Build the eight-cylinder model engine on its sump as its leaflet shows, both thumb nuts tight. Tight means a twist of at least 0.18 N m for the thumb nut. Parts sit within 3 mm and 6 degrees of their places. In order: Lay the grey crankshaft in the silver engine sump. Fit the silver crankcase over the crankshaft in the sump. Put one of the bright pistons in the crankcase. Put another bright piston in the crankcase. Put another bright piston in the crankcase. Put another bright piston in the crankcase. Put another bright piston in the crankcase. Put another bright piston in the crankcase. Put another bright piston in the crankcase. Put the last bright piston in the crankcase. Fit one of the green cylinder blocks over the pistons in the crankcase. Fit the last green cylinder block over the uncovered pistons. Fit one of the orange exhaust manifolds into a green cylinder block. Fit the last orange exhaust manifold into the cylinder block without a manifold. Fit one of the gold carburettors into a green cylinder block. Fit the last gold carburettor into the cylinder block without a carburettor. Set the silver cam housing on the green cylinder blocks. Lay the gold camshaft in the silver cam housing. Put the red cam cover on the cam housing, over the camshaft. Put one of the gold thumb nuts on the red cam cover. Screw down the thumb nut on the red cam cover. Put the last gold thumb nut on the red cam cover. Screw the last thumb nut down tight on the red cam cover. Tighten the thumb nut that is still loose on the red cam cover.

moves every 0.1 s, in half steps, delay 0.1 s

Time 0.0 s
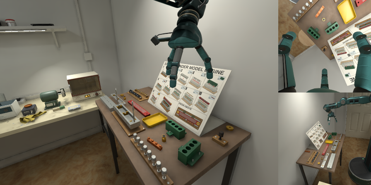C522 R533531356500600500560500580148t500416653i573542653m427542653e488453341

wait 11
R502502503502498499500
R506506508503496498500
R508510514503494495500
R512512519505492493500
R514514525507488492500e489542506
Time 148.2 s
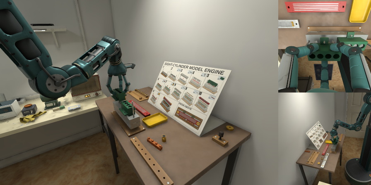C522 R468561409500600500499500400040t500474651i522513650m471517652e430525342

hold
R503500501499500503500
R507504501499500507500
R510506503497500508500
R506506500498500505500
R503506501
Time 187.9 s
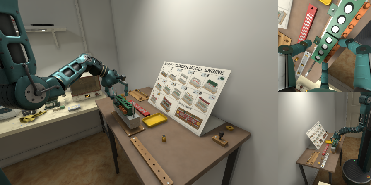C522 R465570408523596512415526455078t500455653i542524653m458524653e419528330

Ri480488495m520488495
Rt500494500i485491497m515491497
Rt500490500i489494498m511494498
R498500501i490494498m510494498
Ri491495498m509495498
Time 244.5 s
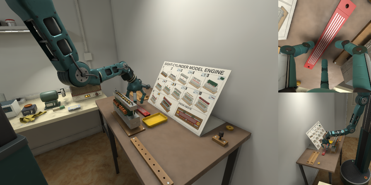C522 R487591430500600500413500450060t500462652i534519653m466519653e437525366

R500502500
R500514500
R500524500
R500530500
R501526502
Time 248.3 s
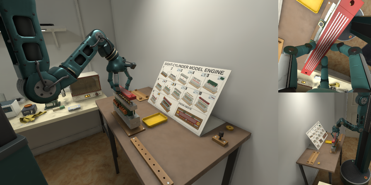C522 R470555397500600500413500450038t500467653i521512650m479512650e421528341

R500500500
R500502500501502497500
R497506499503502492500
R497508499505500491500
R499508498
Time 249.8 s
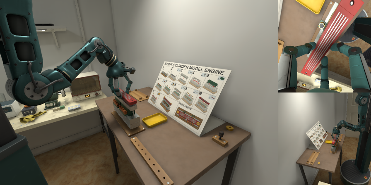C522 R471560397504600502413505451038t500467653i521512650m479512650e418527336

R497506499
hold
R500500500
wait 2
R500500500t500507498i496498498m504498498
Rt500499500i499500500m501500500
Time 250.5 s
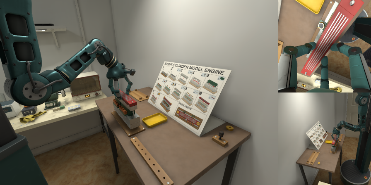C522 R470562397504600502413505451038t500467653i521512650m479512650e418527336

Ri501501500m499501500
R500496500t500499500i502501500m498501500
R500494500t500499500i503501500m498501500
R500492500t500498499i503502500m497502500
R500482500t500496499i507504501m492505501
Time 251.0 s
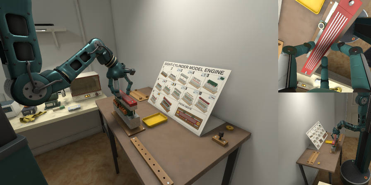C522 R471561397504600502413505451044t500464653i524514651m477513651e418527336

R500474500i507504501
R500480500t500499500i506504501m493504501
Rt500502500i504502501
Rm498501501
hold
R502498499t500502500i498499500m501499500
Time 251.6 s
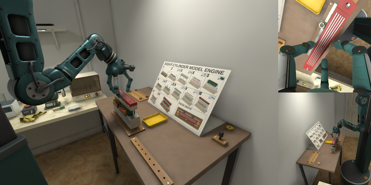C522 R470557397504600502413505451058t500462652i532518652m468519652e419527337

R514492496501504502500t500505500i496498500m504498500
R531486491502510506500
R558476482506520508500t500505500i496498500m504498500
R578468473507526510500t500504500i497498500m504498500
R595458468510532513500t500502500m502499500
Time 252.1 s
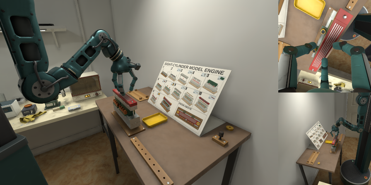C522 R479554395500600505409502460048t500468652i527516652m472516652e421528342

R606454464513536514500t500505498i493496498m507496498
R612452461513538514500t500501500i500500501m501500500
R612452461512538512500t500504499i496497499m505497499
R612452461514538512500t500499501i502501501m498501501
R611452459515538509500
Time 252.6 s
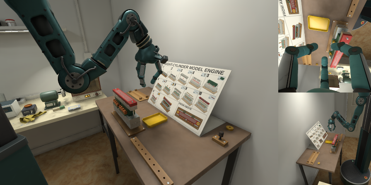C522 R506542386491598518401493490038t500473652i523513652m477513651e442526354

R609452460517536508500
R610452462517536508500
R610454462518538506500
R609454460518538506500
R607454461518538506500
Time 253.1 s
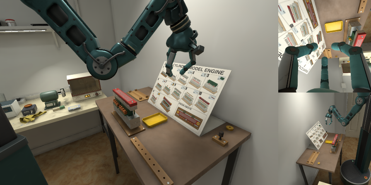C522 R534530376492593536404484521041t500471652i525514652m475515652e469516353

R610454462519538503500
R610456462520538500500
R609456460519538498500
R607456461519540498500
R606458464519540498500
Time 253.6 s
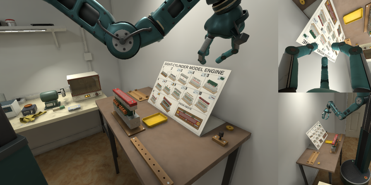C522 R563518366504585552416475548041t500471652i525514652m475515652e488501346

R599464467516536497500
R588470471514532496500
R567482478511524495500
R544494486507516495500
R521500493503508497500
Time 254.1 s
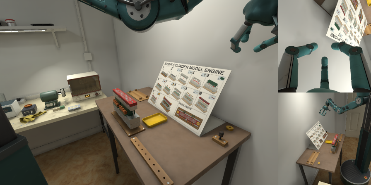C522 R585510359520577560431467565041t500471652i525514652m475515652e500485341

hold
R501500502
hold
hold
R498506501
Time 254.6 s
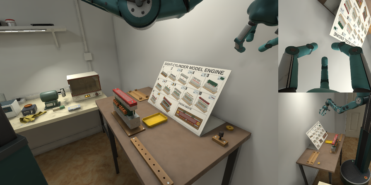C522 R587510358522577560432468566041t500471652i525514652m475515652e500483341

R498514501e500514500
R500524500e500526500
R500532500e502534499
R500540500e500540500
R500548500e498546501
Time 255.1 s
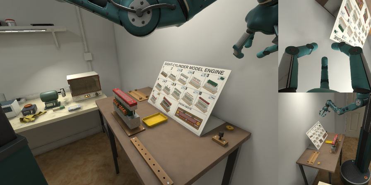C522 R587516358522577560432468566041t500471652i525514652m475515652e500488341

R500556500e498550501
R500554500e498550501
R498548501e500548500
R500546500e500546500
R500542500e500544500
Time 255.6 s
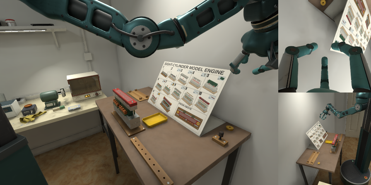C522 R587529358522577560432468566041t500471652i525514652m475515652e500500341

R500542500e500544500
R500542500e500544500
R500544500e500544500
R500544500e500544500
R500546500e500546500
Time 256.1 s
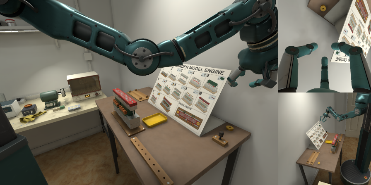C522 R587541358522577560432468566041t500471652i525514652m475515652e500512341

R498546501e500548500
R498548501e500548500
R500542500e500544500
R500542500e500542500
R500542500e500542500
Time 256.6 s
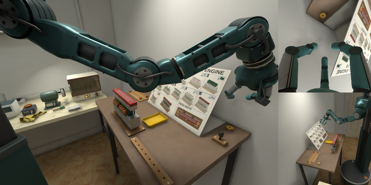C522 R587552358522577560432468566041t500471652i525514652m475515652e500524341

R500544500e500544500
R500544500e500546500
R500544500e500546500
R500544500e500546500
R500546500e500546500
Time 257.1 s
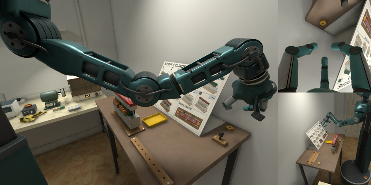C522 R587564358522577560432468566041t500471652i525514652m475515652e500535341

R500546500e500546500
R498540501e500544500
R498530501e502538499
R500520500e502526499
R500510500
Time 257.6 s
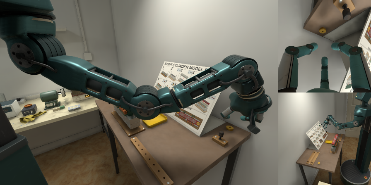C522 R587574359522577560432468566041t500471652i525514652m475515652e500546341

hold
hold
hold
R505516511
R510532524
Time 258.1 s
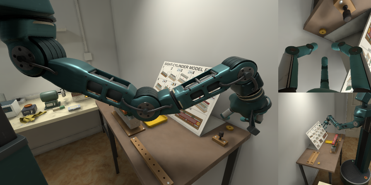C522 R587575359523577560432468566041t500471652i525514652m475515652e500548341

R517554540
R520564548500502500500
R517558545
R512542534
R507522517
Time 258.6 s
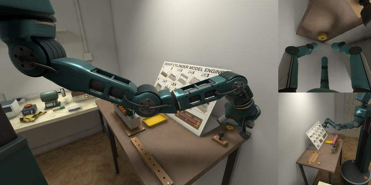C522 R591588369522577560433468566041t500471652i525514652m475515652e501547346

R502508506
hold
hold
R504512500
R508524499
R507528497
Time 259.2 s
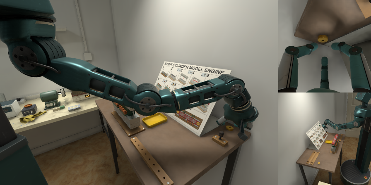C522 R592591370523577560433468567041t500471652i525514652m475515652e501546347

R504526498
R500518500
hold
R498504501
Rt500498501
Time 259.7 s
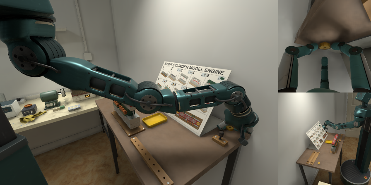C522 R593595370523577560433468567041t500472652i525514652m475515652e502545347

Rt500501500i498499500m502499500
Rt500507500i493496500m507496500
Rt500504500i496498500m509495500
Rt500504500i496498500m504498500
Rt500498500i501500500m504498500
Rt500503499i495497498m502499498
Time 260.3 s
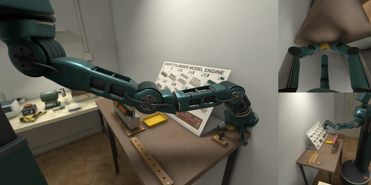C522 R593595370523577560433468567030t500476652i521512653m481511652e502545347

Rt500506498i491495496m507496497
Rt500509497i488493495m509495495
hold
Rt500505498i493496497m501500499
Rt500503499i496498498m495503502
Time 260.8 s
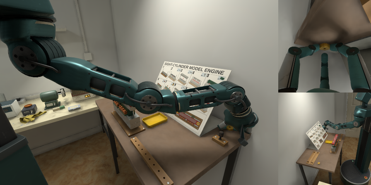C522 R593596370523577560433468567022t500477652i520511652m490506648e502545347

Rm495503503
hold
hold
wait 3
R500486500
R499472498
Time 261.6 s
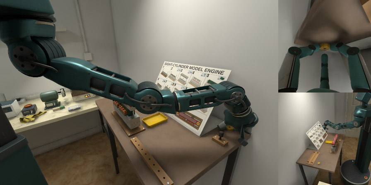C522 R593596370523577560433468567026t500477652i521512652m485509651e502545347

R496460491
R491458480
R484458463
R479462450
R480470452
